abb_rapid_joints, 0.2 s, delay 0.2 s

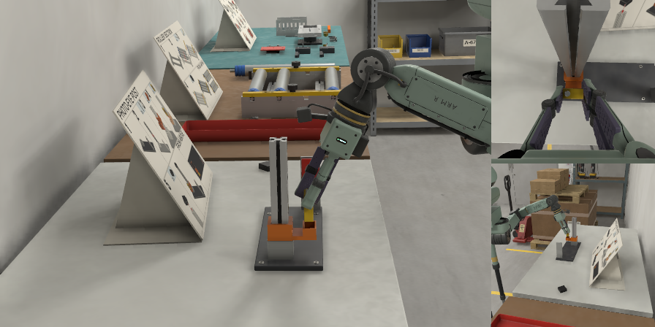R joints -89 92 63 117 82 88 -16, 665 192 124, 43 -10 -90, -24 -97 -1, 31. Torso joints 596. Base. Camera 991 1460 583, -16 -94 -29, -98 18 -4
MoveAbsJ [-89.3,92.4,62.7,116.9,82.4,87.8,-15.7], vmax, fine, tool0;
g_MoveTo 30.9;
Set_torso [595.9];
Set_base [0.0,0.0,0.0];

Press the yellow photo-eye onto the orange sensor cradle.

MoveAbsJ [-89.5,92.2,63.3,117.4,82.6,87.8,-16.3], vmax, fine, tool0;
g_MoveTo 19.2;
Set_base [-0.1,0.0,0.0];
